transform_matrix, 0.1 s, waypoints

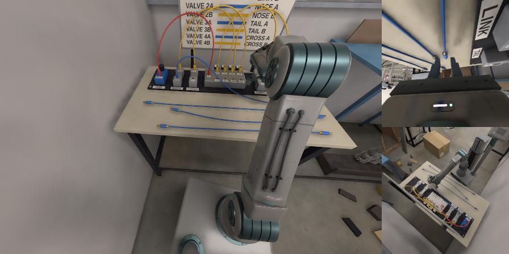R 576 -132 46, -7 -67 -74, 99 -10 0, 25. Base. Camera -4 168 454, 59 14 -79, 24 -97 0
matrix: 0.074 0.995 -0.071 0.576 0.739 -0.102 -0.666 -0.132 -0.670 -0.003 -0.742 0.046; gripper: 0.025
base: 0.000 0.000 0.000

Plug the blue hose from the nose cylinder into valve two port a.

matrix: 0.095 0.992 -0.077 0.573 0.739 -0.122 -0.663 -0.160 -0.667 0.006 -0.745 0.031
